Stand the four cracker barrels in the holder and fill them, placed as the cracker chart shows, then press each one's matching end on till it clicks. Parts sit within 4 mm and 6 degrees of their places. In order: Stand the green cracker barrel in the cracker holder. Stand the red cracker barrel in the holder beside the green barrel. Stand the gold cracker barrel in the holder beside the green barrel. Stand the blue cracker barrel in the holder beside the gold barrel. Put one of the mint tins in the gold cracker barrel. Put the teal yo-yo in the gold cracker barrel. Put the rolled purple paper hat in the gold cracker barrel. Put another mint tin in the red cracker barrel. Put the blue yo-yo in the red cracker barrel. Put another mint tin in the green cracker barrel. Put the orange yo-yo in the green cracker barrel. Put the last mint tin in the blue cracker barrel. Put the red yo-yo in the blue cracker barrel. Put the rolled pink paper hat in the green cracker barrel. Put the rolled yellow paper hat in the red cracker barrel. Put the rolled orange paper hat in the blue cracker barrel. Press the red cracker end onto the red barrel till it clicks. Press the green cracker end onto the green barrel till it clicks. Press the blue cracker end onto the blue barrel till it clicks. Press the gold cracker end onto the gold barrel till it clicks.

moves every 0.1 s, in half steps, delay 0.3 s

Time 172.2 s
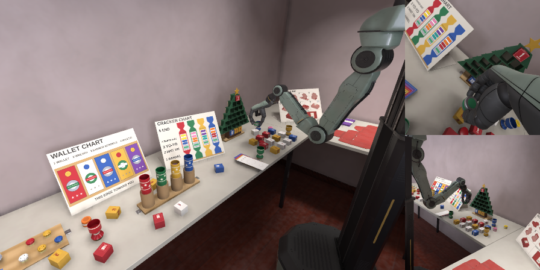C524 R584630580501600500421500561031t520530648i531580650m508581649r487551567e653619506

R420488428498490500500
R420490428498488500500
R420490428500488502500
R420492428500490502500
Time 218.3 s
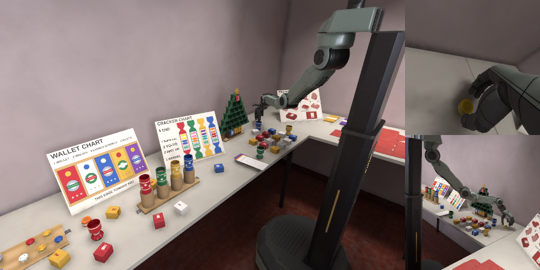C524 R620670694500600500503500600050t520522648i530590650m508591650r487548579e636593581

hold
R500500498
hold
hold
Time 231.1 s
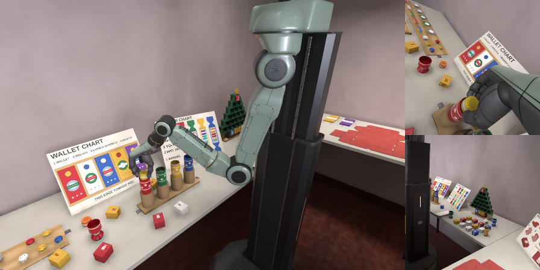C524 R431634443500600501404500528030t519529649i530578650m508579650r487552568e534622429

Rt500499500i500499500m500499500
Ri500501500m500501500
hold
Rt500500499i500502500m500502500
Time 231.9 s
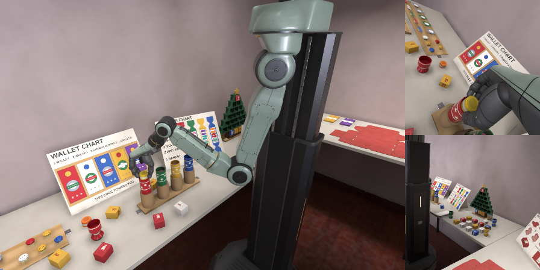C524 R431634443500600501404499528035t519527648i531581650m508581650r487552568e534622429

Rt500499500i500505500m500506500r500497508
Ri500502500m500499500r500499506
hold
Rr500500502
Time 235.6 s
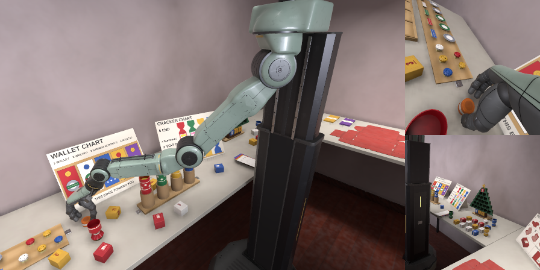C524 R370672417501600500401501511050t519522649i531590650m508591650r487548579e484596423

hold
hold
hold
Rt500503500i500497500m500497500
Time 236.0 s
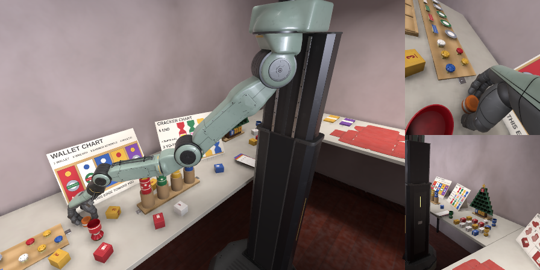C524 R370675417500600500401500511050t519522649i531590650m508591650r487548579e483595423

Rt500505500i500495500m500495500
Ri500495500m500495500
Rt500504500i500495500m500495500
Rt500504500i500495500m500495500
Rt500504500i500495500m500495500
Rt500504500i500495500m500495500
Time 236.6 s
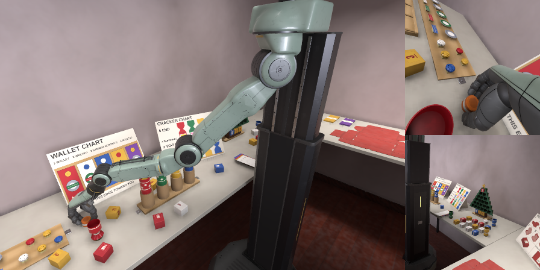C524 R370675417500600500401500511040t519526649i531585650m508586650r487548579e484595423

Rt500499500i500495500m500495500
Rt500502500i500499500m500499500
Rt501507498i500499499m500499499r500500498
Rt501513498i499498499m500498499r500500496
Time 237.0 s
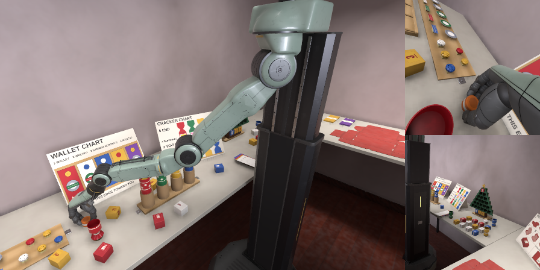C524 R370675417500600500401500511032t519529649i531580650m508580650r487548579e484595423

Rt501511498i499496499m500496498
R500486500i499494499m500494498r500500496
R502464502r500500497
R505440503r500500497
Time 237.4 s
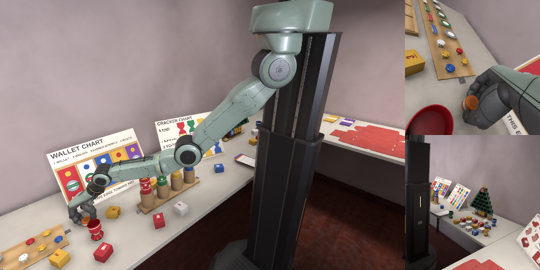C524 R370675417500600500401500511030t520531648i531580650m508581650r487548576e484595423

R511424506r500501497
R519414513500502500500
R529414521t500510498r500501497
R538416527
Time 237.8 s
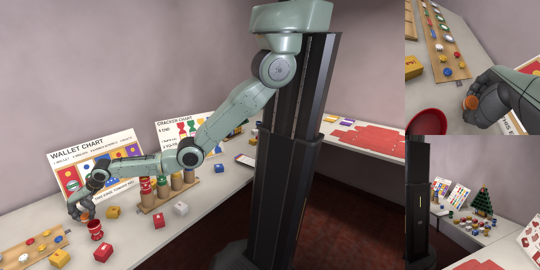C524 R371665418500600500401500511030t520531649i531580650m508580650r487549572e488599423

R551422533500502498500r500501498
R561428541500504498500
R571438547500504498500t501510498r499502498
R576448552
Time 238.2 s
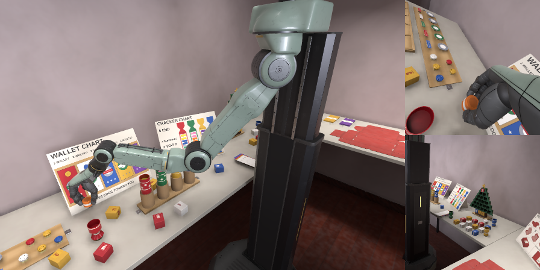C524 R378646423499600500401499512030t519531649i531580650m508580650r487550569e495605426

R580456555499504496500
R582462555499504496500
R585470557502504498500
R585476559502504498500
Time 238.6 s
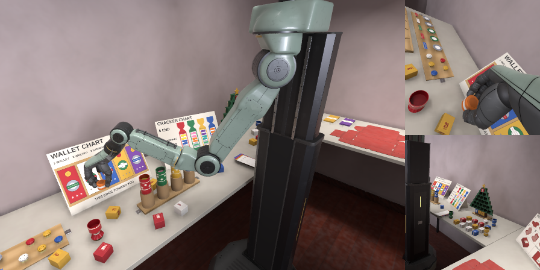C524 R394633433498600500401498515030t519531649i531580650m508580650r486552567e506611430

R587480560499504496500
R587484560499504496500
R587488560500504498500
R587490560500504498500
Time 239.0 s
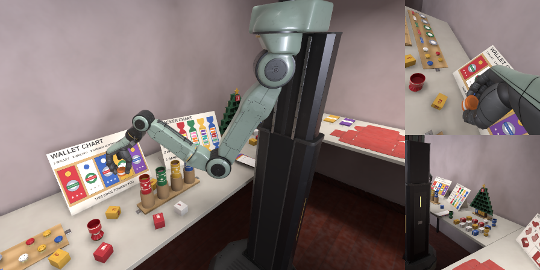C524 R413626445498600500402498518030t519531649i531580650m508580650r486552567e517617433

R587494560501504496500
R588496562501506496500
R590498562
R589500560500504498500
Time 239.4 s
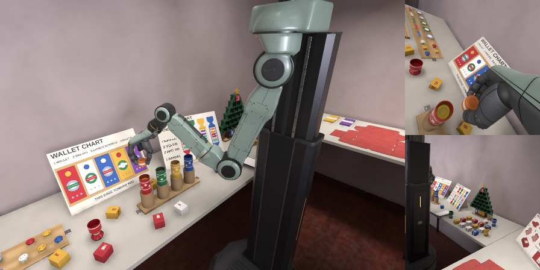C524 R433623458498600500402498521030t519531649i531580650m508580650r486552567e530620436

R589504560500504498500
R587506560500504498500
R585508560500506498500
R583512557
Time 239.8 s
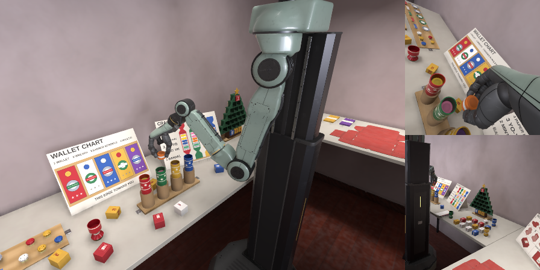C524 R452623471499600500403499524030t519531649i531580650m508580650r486552567e541623435

R571520549502504498500
R554524538
R533528522
R514530509
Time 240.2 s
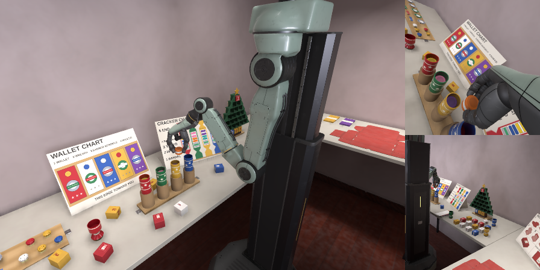C524 R471625483499600499404499527030t519531649i531580650m508580650r486552567e549624433

R505520505
hold
hold
hold
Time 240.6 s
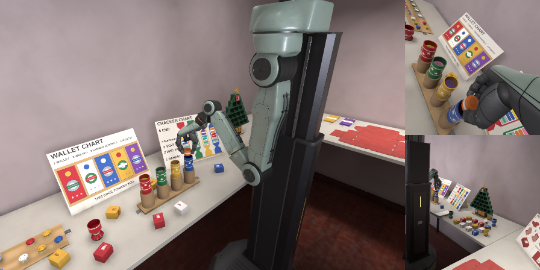C524 R477631487499600500404499528030t519531649i531580650m508580650r486552567e553624429

R500502498
R499508496500502498500
R500514498
R500514500
R500510500
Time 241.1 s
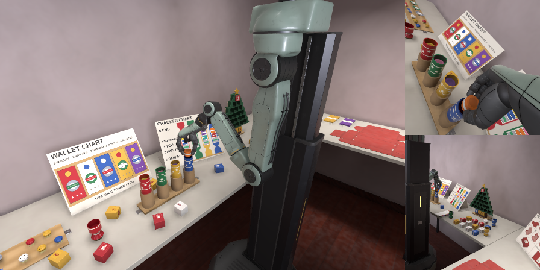C524 R477632487500600500404500529030t519531649i531580650m508580650r486552567e553624429

hold
hold
Rt501507499i500496499m500497499
Rt500503500i500499500m500499500
